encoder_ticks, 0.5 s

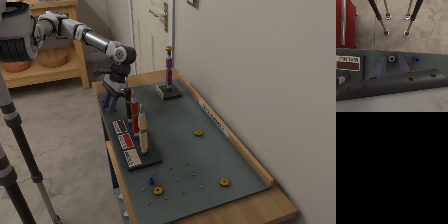R joints -76 82 107 131 82 91 108, 485 31 33, -43 -12 -90, -28 96 0, 32. Torso joints 665. Base. Camera 390 -927 685, 28 76 -58, 94 -34 0
1179,2986,3260,3538,2977,3082,3282,32,665,0,0,2048

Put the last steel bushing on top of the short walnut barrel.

1179,2984,3264,3537,2982,3080,3283,0,665,0,0,2048
